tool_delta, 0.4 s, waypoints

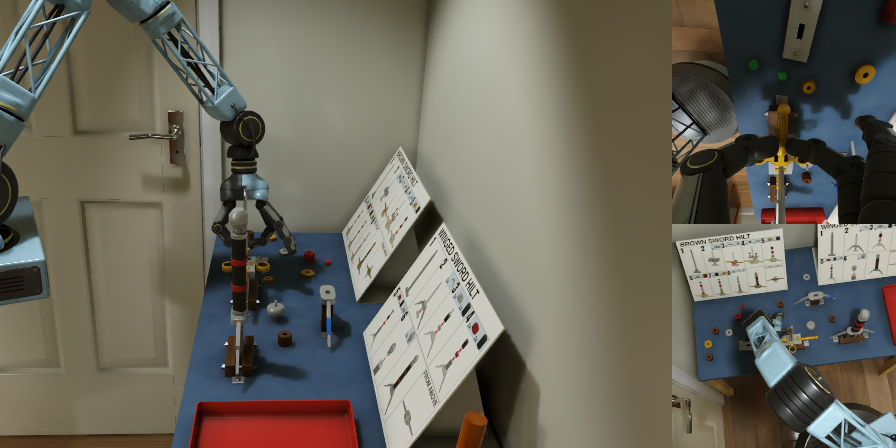R -180 681 1519, 6 98 -21, 100 -5 8, 6, tips 0 -18 158, 30 103 172, 0 11 160, -30 104 172. Camera 791, 2 37 93, 100 -4 0

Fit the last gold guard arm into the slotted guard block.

R503500511503500499494t500503499i500500500m500496498r500500500
